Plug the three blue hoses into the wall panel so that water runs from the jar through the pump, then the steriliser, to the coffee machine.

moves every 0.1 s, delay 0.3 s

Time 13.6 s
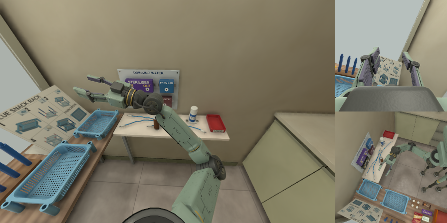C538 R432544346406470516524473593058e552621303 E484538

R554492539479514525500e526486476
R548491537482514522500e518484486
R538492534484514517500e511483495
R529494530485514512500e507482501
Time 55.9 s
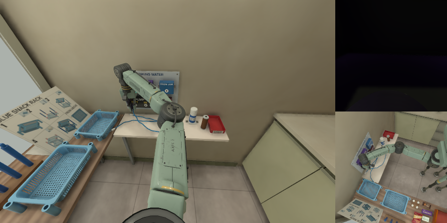C538 R444612401500600508600500498009e504575334 E484538

R505500518
R505500519
R505500518506502500500
hold
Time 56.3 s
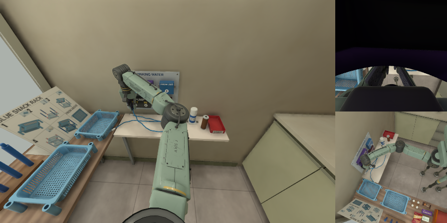C538 R444612403500599516600500499009e507576334 E484538

hold
hold
R507499517
hold
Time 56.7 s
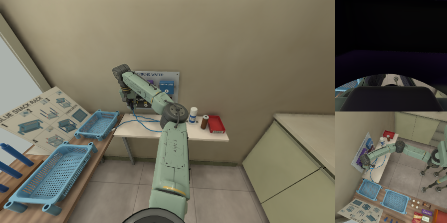C538 R444612403501599516600500498009e506575334 E484538

hold
hold
hold
R503500509504501500500
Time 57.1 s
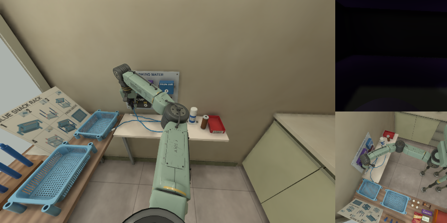C538 R444611404500598518600500498009e507575334 E484538

R503500505502500500500
R502500502
R502500499500500500500
R502500498
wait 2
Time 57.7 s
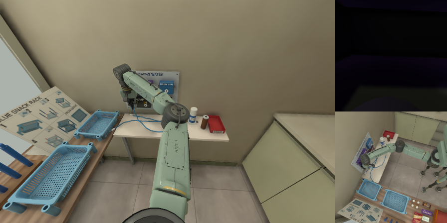C538 R444611404500598518600500499009e508576333 E484538

R500499500500500500500
hold
hold
hold
R500500500
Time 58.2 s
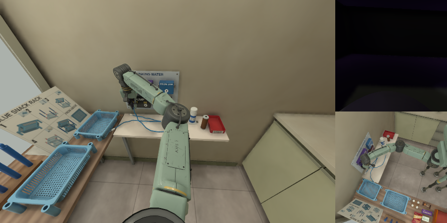C538 R444611404500598518600501499009e508576333 E484538

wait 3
R500500500500500500511
hold
R500500500
hold
hold
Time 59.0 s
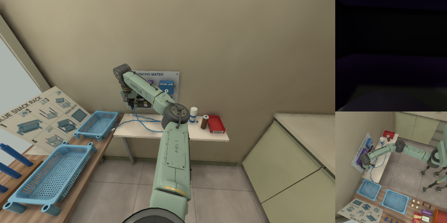C538 R444611404500598518600501499016e508576333 E484538

R500498498
R501494496
R502489494500501500500
R504486493501502500500
R509488494504505501500
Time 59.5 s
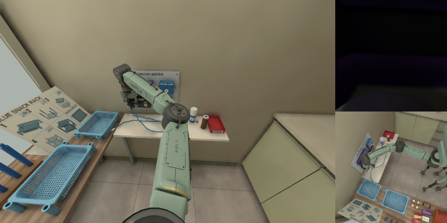C538 R444611404500598518600500499020e508576333 E484538

R517493495507509503500
R523498496509513505500
R527501496510515506500e539510490
R528503495510516507500e539511488
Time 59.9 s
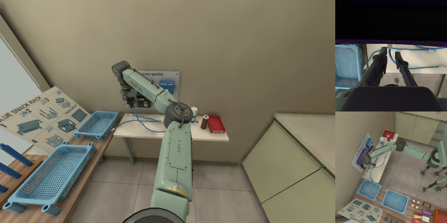C538 R446606401500598521600501495020e512574333 E484538

R528504494509516508500e538514486
R527505493508516509500e536516485
R526507493507516509500
R527508493506516509500
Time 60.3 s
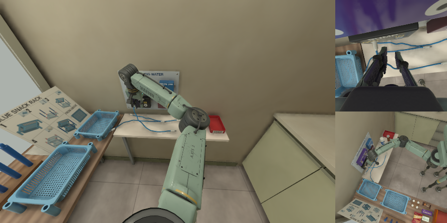C538 R457606399498594535596511476020e528578329 E484538

R526509492504516510500
R526511491501517510500
R526512491499518510500
R525512490496518509500
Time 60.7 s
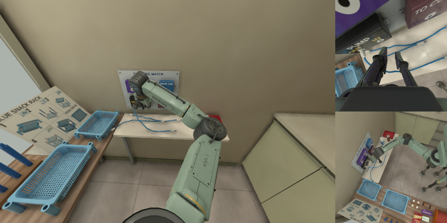C538 R468608396495589546586527456020e541585322 E484538

R525512489494518508500e513512488
R525512488492517507500e510509490
R525512488491517506500e510508490
R524513487490516506500e509506491
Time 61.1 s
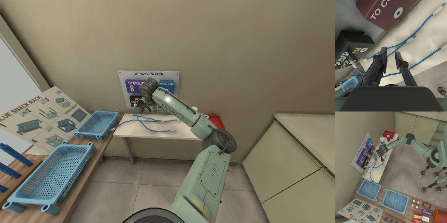C538 R480613392494589546565538434020e551595314 E484538

R524512487489516505500e511497491
R524512486487516504500e514483491
R524511486487516503500e515473491
R524510485487515502500e514475490
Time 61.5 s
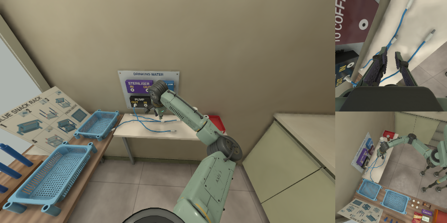C538 R489618387496593537546535418020e554598311 E484538

R524510485487515501500e510481492
R521510485488514501500e508482493
R518509488490512500500e506484495
R512507492493508500500
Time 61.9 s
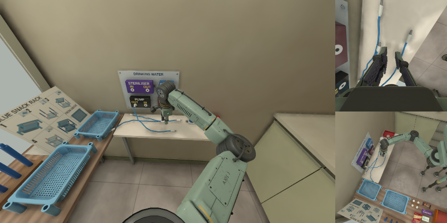C538 R499623381498598521525520405020e560590307 E484538

R506505496
R502502498498501500500
hold
hold
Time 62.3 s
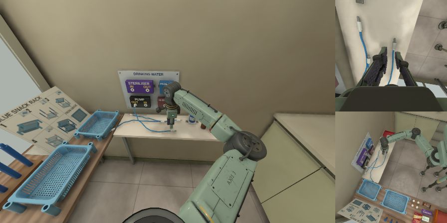C538 R506626376500600507508507401020e563584305 E484538

hold
hold
R499502500
R497506500500501500500
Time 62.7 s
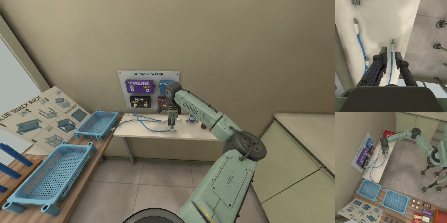C538 R507627376500600505507505400020e563585305 E484538

R494511499500503500500
R493514499501504500500
R494514499
R497512499500501500500
R499510500
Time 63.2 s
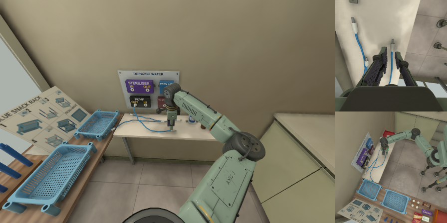C538 R505629376500600505505505400020e562586305 E484538

R499510500
R500507501
R500504500
R500502500
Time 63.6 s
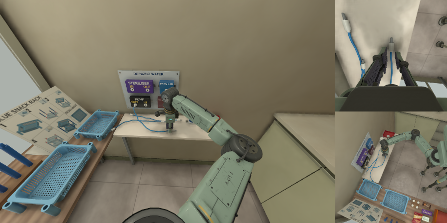C538 R504635375500600505503505400020e562590305 E484538

R500501500
hold
R500500500500501500480
hold
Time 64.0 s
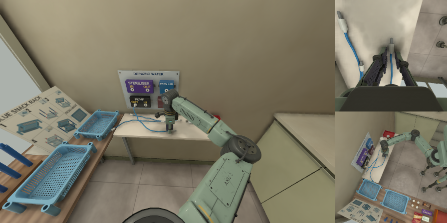C538 R504637375500600505503505400020e562590305 E484538

R500500500500500500500
hold
hold
hold
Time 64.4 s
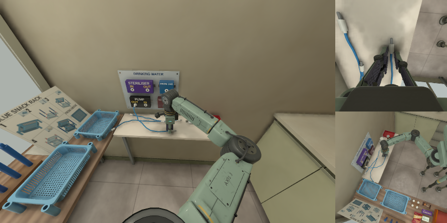C538 R504637376500600505502505400010e562590305 E484538

hold
hold
R500496500
R500491500e501491500
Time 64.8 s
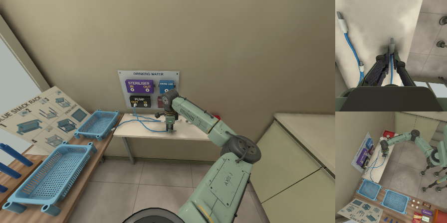C538 R504637376500600505502505400009e562590305 E484538

R498485500501499500500
R495481501503497500500
R488480503506492500500
R482481505509488500500
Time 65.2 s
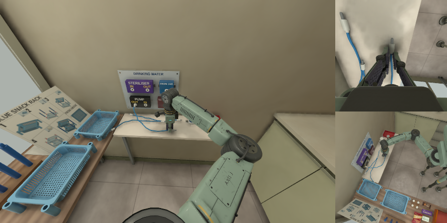C538 R504633376500600506503506400009e562587305 E484538

R478481507511486500500
R476480509512484500500
R475480509512484499500
R474480509512483498500e496489505
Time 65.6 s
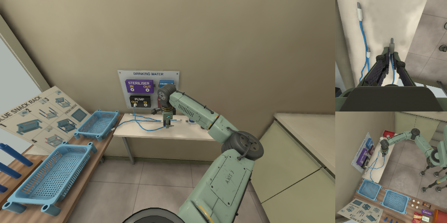C538 R498626377499599515515515402009e562585306 E484538

R475480508511483497500
R476480508510483496500
R475480508509482495500
R475480508508482493500
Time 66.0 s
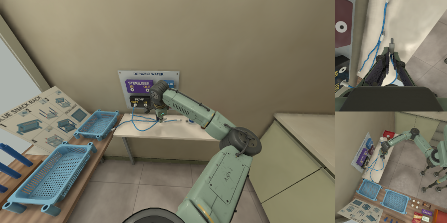C538 R488618381496595531537530412009e560583308 E484538

R475480508505481493500
R475480508503481492500e481481514
R475480507501481492500e478480515
R475480507499482492500e476480515
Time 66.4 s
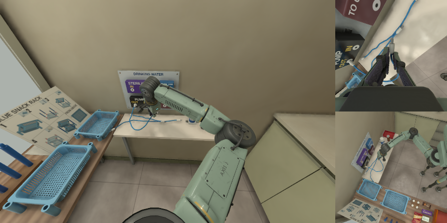C538 R478610384494591541561536429009e556578311 E484538

R476480507496482492500
R476480507494482492500
R476480506492483493500
R475480506491483493500
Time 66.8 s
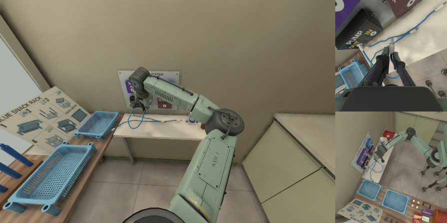C538 R466601387494593537583525451009e544568319 E484538

R475480507490484493500
R475481507489484494500
R476481507489484495500
R476481508489484496500
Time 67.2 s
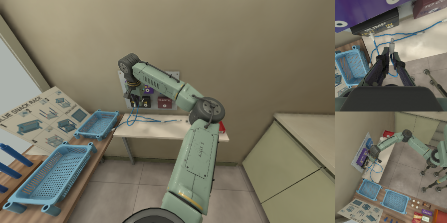C538 R457594390496597526594513468009e533563324 E484538

R480483509490487497500
R484486509492490497500
R490492507495494498500
R496497504
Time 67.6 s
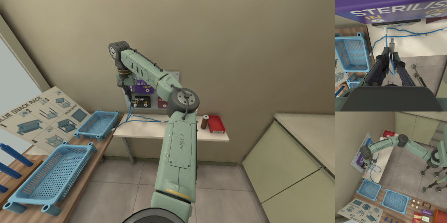C538 R447586393498600509599503489009e513558329 E484538

R500500502
hold
hold
R500500504500499500500
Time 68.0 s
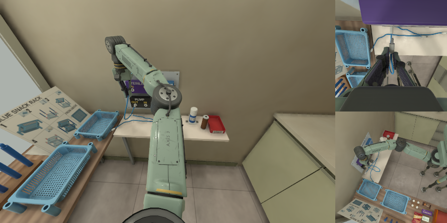C538 R444583395500600502600500496009e499555330 E484538

R501500507499498500500
R500501509
R501501510500499500500
R500500509
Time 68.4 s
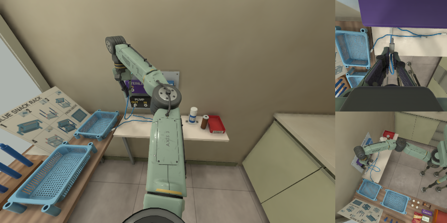C538 R444583396500600502600500497009e498555330 E484538

R501499508
R500499507
R501500507501500500500
R501500508502501500500
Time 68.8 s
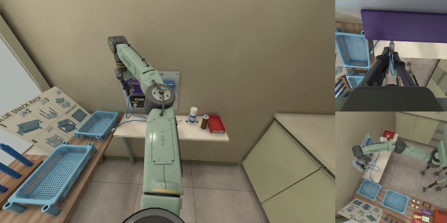C538 R444583400500600501600500499009e492554330 E484538

R502499509503501500500
R502499510504501499500
R503499511
R503500513505501500500
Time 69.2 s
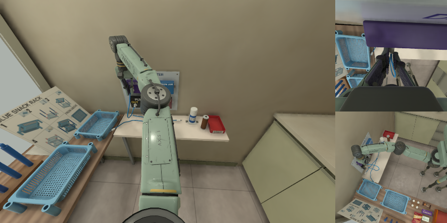C538 R444583403500600502600500498009e489554330 E484538

R503500515
hold
hold
R503501511505501500500
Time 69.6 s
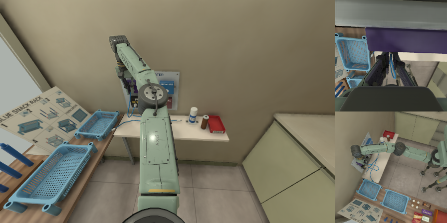C538 R444583404500600504600500498009e488554330 E484538

hold
hold
R503501512504501500500
hold
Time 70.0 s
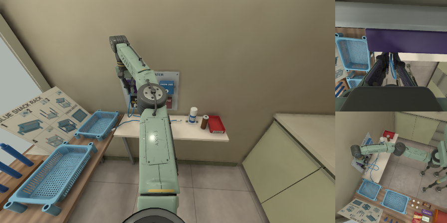C538 R444583405500600504600500498009e487554330 E484538

hold
R502501508503501500500
R502501504502500500500
R501501501501500500500
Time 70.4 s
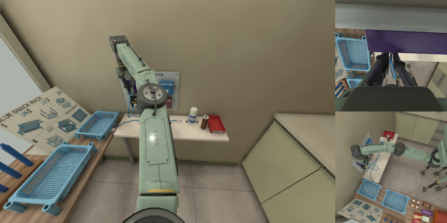C538 R444583405500600504600500498009e487554330 E484538

R500501498500500500500
hold
R501501498
hold
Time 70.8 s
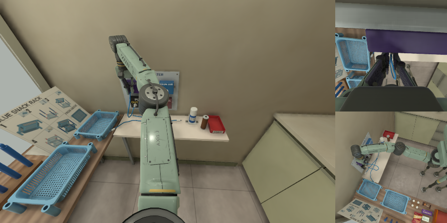C538 R444583404500600504600500499009e488554330 E484538

hold
R500500500500500500500
hold
hold
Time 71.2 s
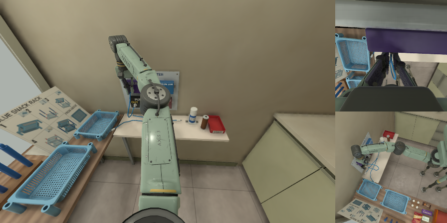C538 R444583404500600505600500499009e490554330 E484538

hold
R500500499500500500511
hold
hold
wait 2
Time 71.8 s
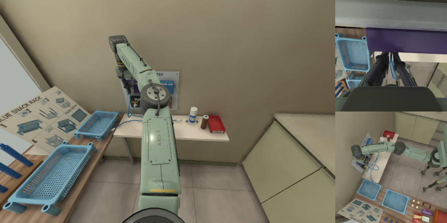C538 R444583404500600505600500499013e490554330 E484538

R500497498499500500500
R500493496
R501489495500501500500
R504487495501503500500
R511490496504506502500
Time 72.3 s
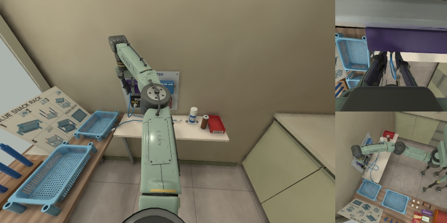C538 R444582404500600505600500499020e490554330 E484538

R517495496508510503500
R524500496510513505500
R525503495511515506500
R526506495511516507500e558510491
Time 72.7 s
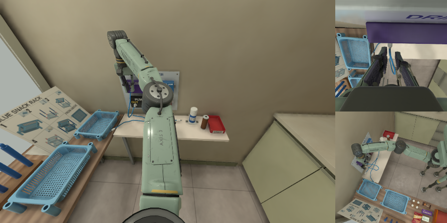C538 R446578402500600507600501495020e494552329 E484538

R525509495510515508500e552511489
R524513496509516508500e547514488
R521515497508516508500
R518517497507516509500
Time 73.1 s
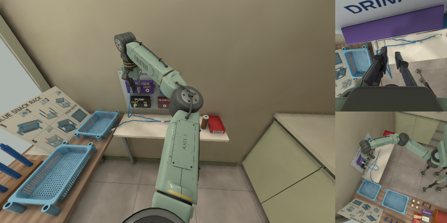C538 R456579400495597523596511475020e518556328 E484538

R518520497506517509500
R516523498505518510500
R513524498503518510500e523519490
R511525498500518509500
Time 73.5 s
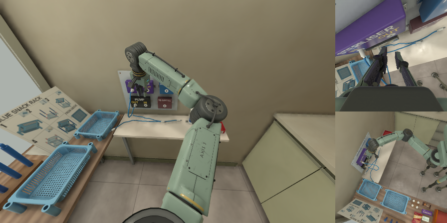C538 R466585398490592538584528454020e539565322 E484538

R509525499498517508500
R507526499496518508500
R506526499494518507500
R504527499492517506500e497511503
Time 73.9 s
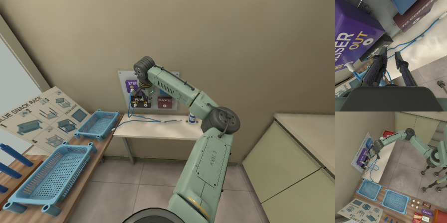C538 R471594397489589544568539438020e545570319 E484538

R502527500491517505500e496510503
R500527500490517504500e490509507
R498527499489517503500e489509507
R496527499488516502500
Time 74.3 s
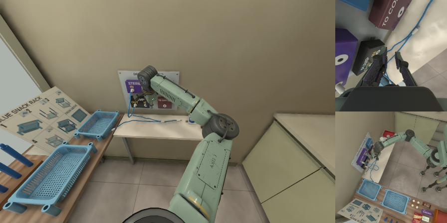C538 R473606397491592538543538418020e545578319 E484538

R495527500488516501500
R493525501488516500500
R490524500488516500500
R489521500489514499500
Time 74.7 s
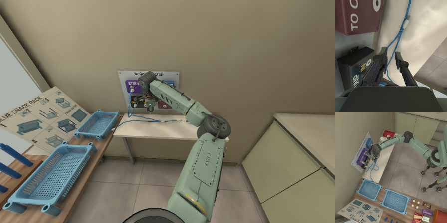C538 R472618397495597525520525405020e539582323 E484538

R490518500491511498500
R493510501494507499500
R497505501
R500502500500501500500
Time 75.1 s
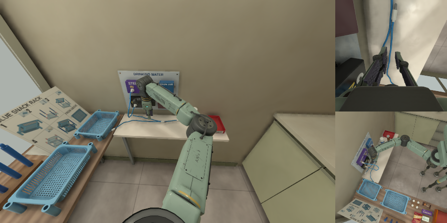C538 R469626397499599511501511401020e532584327 E484538

R500501500
hold
hold
hold
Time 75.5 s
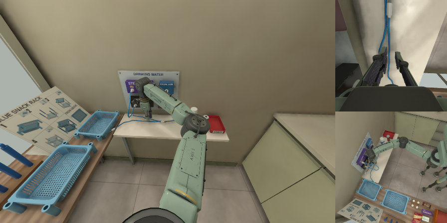C538 R467629397500600505495505400020e527585329 E484538

hold
R499504500
R498508500e500501500
R497512501e499504500
R497514501502500500500e502505499
R498514500
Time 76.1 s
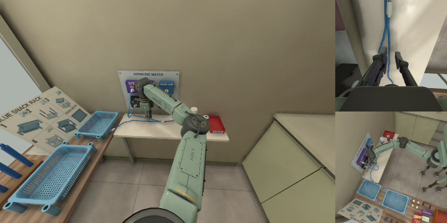C538 R467631397500600505495505400020e527586329 E484538

R499510500
R501506499
R502503496
R505501491498499500500
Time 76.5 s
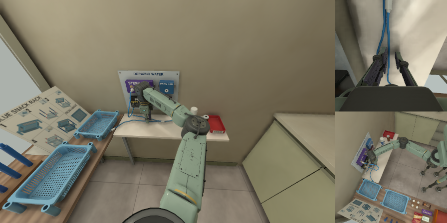C538 R466636397500600507495507400020e528587328 E484538

R509500486496498500500
R514501485
R519501486
R523501489499498500500
